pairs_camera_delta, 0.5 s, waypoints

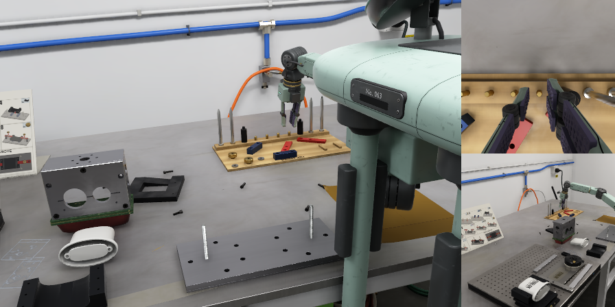R 215 -121 1546, -1 82 57, 97 -14 21, 24. Base. Camera 516, -6 -94 -35

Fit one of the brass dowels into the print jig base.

position x=+3 y=+28 z=+12 rotation rx=+0.3 ry=+0.2 rz=-0.3 grip=-1 | base forward=+0 left=+0 turn_left=+0.0
